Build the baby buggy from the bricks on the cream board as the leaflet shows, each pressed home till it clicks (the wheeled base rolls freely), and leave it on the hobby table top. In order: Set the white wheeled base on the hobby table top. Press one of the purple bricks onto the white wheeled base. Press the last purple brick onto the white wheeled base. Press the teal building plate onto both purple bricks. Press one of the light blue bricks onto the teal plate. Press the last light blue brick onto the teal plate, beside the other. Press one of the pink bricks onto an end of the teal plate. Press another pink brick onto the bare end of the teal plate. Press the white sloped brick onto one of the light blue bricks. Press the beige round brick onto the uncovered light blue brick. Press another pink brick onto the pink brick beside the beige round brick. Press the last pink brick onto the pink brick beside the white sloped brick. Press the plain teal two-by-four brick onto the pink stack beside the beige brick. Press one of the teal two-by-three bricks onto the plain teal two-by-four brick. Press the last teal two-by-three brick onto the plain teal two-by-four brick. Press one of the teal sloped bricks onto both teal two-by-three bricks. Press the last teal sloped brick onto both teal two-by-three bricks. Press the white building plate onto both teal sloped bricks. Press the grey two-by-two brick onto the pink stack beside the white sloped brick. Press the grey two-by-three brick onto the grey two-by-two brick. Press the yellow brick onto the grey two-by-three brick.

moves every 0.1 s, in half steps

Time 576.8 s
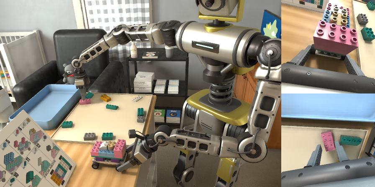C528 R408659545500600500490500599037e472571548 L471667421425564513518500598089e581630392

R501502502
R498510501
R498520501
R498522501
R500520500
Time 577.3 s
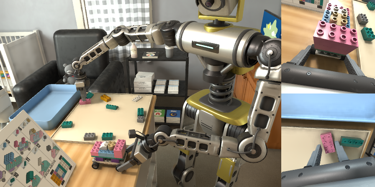C528 R408662545500600500490500599037e471573547 L471667421425564513518500598089e581630392

R500512500
R499506498
hold
hold
R500500500500500500463
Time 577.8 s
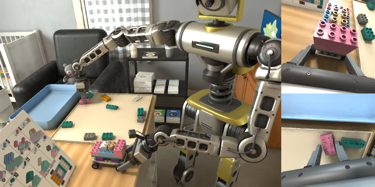C528 R408663545500600500490500599037e471573546 L471667421425564513518500598089e581630392

hold
hold
hold
R499498498500498500500
R505482485500492500500
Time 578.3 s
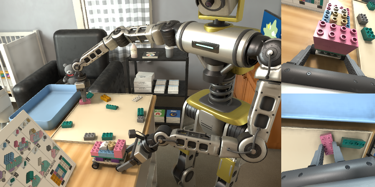C528 R408663544500600500489500599024e471573546 L471667421425564513518500598089e581630392

R511466466500486500500
R518460440500478500500
R525466418499470498500
R531476404501468497500
R531482399500470500500
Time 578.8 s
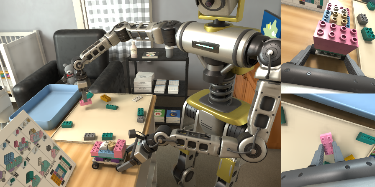C528 R414654525500600501466499594024e474568551 L471667421425564513518500598089e581630392

R532484397500470500500
R533484398499470498500
R532486397499470498500
R532486397500470500500
R532484397500468500500
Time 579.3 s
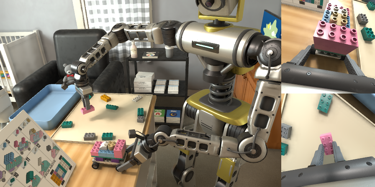C528 R423650498500600501441499581024e471569547 L471667421425564513518500598089e581630392

R533484398499470498500e475502462
R532484397499470498500e473500455
R532484397500470500500e469498445
R533486398500470500500
R531484399500470500500
